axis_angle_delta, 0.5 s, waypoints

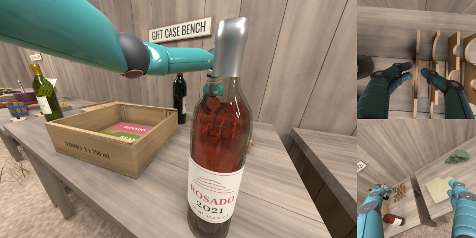R 290 -305 510, 87 24 -43, 4 -91 -42, 126, tips 0 -75 146, 12 74 147, -12 74 147. L 688 331 87, 33 11 -94, 30 -95 0, 18, tips 0 17 144, 12 -18 145, -12 -18 145. Base. Head 44 21. Camera 175 65 254, 67 65 -35, 70 -72 0

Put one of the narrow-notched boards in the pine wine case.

right position: 0.0 0.0 0.1; rotation: -0.60 -0.02 -0.80 0.3
left position: 1.4 0.6 -3.6; rotation: 0.58 -0.66 -0.47 0.1; gripper: 2.3; thumb: 0.0 0.3 0.2; index: 0.0 -0.2 0.1; middle: 0.0 -0.2 0.1
base: 0.0 0.0 0.0
head: -0.2 0.0
